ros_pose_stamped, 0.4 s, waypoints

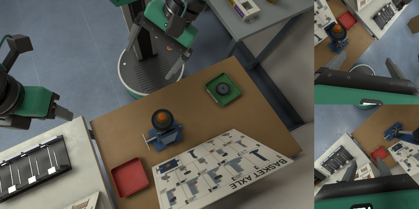R 584 -339 452, 0 -1 -100, 38 92 -1, 55. L 527 -86 446, 9 -58 -81, -76 -57 32, 110. Base. Camera 757 -125 812, -30 4 -95, 34 94 -7
right_pose: {position: {x: 0.5839, y: -0.3388, z: 0.4520}, orientation: {x: -0.196, y: -0.981, z: 0.003, w: 0.001}}
right_gripper: {position: 0.0548}
left_pose: {position: {x: 0.5268, y: -0.0858, z: 0.4456}, orientation: {x: 0.871, y: -0.385, z: 0.168, w: 0.256}}
left_gripper: {position: 0.1100}
base: {forward: 0.0000, left: 0.0000, turn_left: 0.000}

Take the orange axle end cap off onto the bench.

right_pose: {position: {x: 0.5839, y: -0.3385, z: 0.4522}, orientation: {x: -0.196, y: -0.981, z: 0.004, w: 0.001}}
left_pose: {position: {x: 0.5905, y: -0.0507, z: 0.4445}, orientation: {x: 0.887, y: -0.365, z: 0.263, w: 0.108}}
base: {forward: -0.0001, left: 0.0000, turn_left: 0.000}
